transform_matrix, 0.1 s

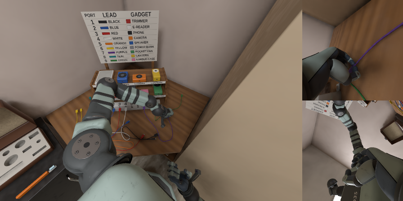R 230 7 1011, 13 1 99, -20 98 1, 14, tips 15 21 91, 14 58 92, 6 36 62, -9 34 55. L 499 224 798, 9 17 -98, -90 43 0, 0, tips 15 -30 90, 16 -45 91, 6 -36 57, -8 -34 51. Base. Head 40 49. Camera 112 51 1464, 50 42 -76, 64 -77 0
right matrix: 0.973 -0.196 0.125 0.230 0.196 0.981 0.010 0.007 -0.125 0.014 0.992 1.011; gripper: 0.014; thumb: 0.015 0.021 0.091; index: 0.014 0.058 0.092; middle: 0.006 0.036 0.062; ring: -0.009 0.034 0.055
left matrix: -0.419 -0.904 0.085 0.499 -0.887 0.428 0.174 0.224 -0.194 -0.003 -0.981 0.798; gripper: 0.000; thumb: 0.015 -0.030 0.090; index: 0.016 -0.045 0.091; middle: 0.006 -0.036 0.057; ring: -0.008 -0.034 0.051
base: 0.000 0.000 0.000
head: 0.699 0.862

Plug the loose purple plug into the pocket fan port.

right matrix: 0.973 -0.196 0.126 0.230 0.196 0.981 0.010 0.007 -0.125 0.015 0.992 1.011; thumb: 0.015 0.020 0.091; index: 0.014 0.057 0.092; middle: 0.006 0.037 0.062; ring: -0.009 0.034 0.054
left matrix: -0.419 -0.904 0.086 0.499 -0.887 0.428 0.174 0.224 -0.194 -0.003 -0.981 0.810; thumb: 0.016 -0.037 0.087; index: 0.017 -0.039 0.088; middle: 0.006 -0.036 0.055; ring: -0.008 -0.035 0.049
head: 0.697 0.862
